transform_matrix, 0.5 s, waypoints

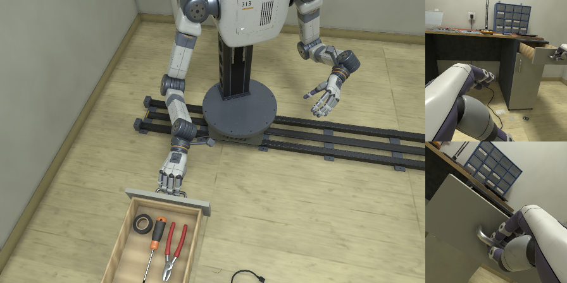R 651 -447 679, 60 -29 -75, 68 -32 66, 0, tips 15 43 123, 20 52 126, 4 49 124, -12 53 122, -27 57 109. L 443 126 717, 7 -78 -62, -90 23 -38, 96, tips 15 12 123, 21 -106 124, 4 -106 125, -13 -107 122, -28 -104 102. Base. Camera 1028 -382 1541, -53 10 -84, 25 97 -4
right matrix: 0.430 0.676 0.598 0.651 0.903 -0.321 -0.286 -0.447 -0.001 0.663 -0.748 0.679; gripper: 0.000; thumb: 0.015 0.043 0.123; index: 0.020 0.052 0.126; middle: 0.004 0.049 0.124; ring: -0.012 0.053 0.122; little: -0.027 0.057 0.109
left matrix: -0.438 -0.896 0.065 0.443 -0.580 0.227 -0.782 0.126 0.686 -0.381 -0.620 0.717; gripper: 0.096; thumb: 0.015 0.012 0.123; index: 0.021 -0.106 0.124; middle: 0.004 -0.106 0.125; ring: -0.013 -0.107 0.122; little: -0.028 -0.104 0.102
base: 0.000 0.000 0.000

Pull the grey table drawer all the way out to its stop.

right matrix: 0.436 0.677 0.592 0.640 0.900 -0.332 -0.282 -0.442 0.005 0.656 -0.755 0.681; thumb: 0.019 0.073 0.107; index: 0.018 0.029 0.114; middle: 0.004 0.043 0.121; ring: -0.011 0.048 0.120; little: -0.026 0.055 0.108
left matrix: -0.439 -0.896 0.066 0.442 -0.580 0.227 -0.782 0.126 0.686 -0.382 -0.620 0.717
